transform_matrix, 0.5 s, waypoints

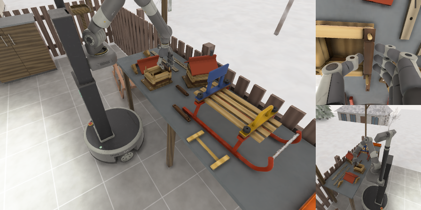R 518 -171 122, 4 0 -100, 100 -1 4, 26, tips 0 -25 175, 30 25 178, 0 24 178, -30 24 178. Base. Camera -173 -1186 867, 37 62 -69, 85 -53 -2
matrix: 0.010 0.999 0.037 0.518 1.000 -0.010 0.002 -0.171 0.002 0.037 -0.999 0.122; gripper: 0.026; thumb: 0.000 -0.025 0.175; index: 0.030 0.025 0.178; middle: 0.000 0.024 0.178; ring: -0.030 0.024 0.178
base: 0.000 0.000 0.000

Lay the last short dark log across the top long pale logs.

matrix: 0.010 0.999 0.037 0.519 1.000 -0.010 0.002 -0.184 0.002 0.037 -0.999 0.164; gripper: 0.042; thumb: 0.000 -0.033 0.175; index: 0.030 0.032 0.178; middle: 0.000 0.031 0.178; ring: -0.030 0.031 0.178
